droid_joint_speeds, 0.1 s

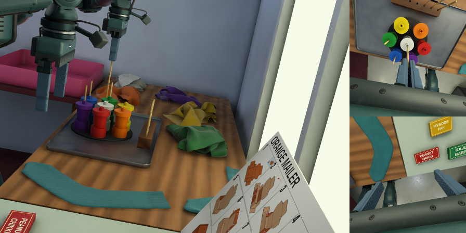R joints 93 79 -76 112 -83 105 -145, 378 -381 1033, 0 0 -100, 0 -100 0, 110. L joints 96 51 -80 113 100 -102 64, 406 204 1032, 0 -1 -100, 1 -100 1, 4. Torso joints 376. Base. Camera 610 -1281 1292, 2 96 -27, 98 3 18

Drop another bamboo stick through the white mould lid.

[0.00, 0.00, 0.00, 0.00, 0.00, 0.00, 0.00, 0.00, -0.08, 0.05, -0.02, 0.03, -0.08, 0.06, -0.04, 1.00, 0.001, 0.000, 0.000, 0.00]
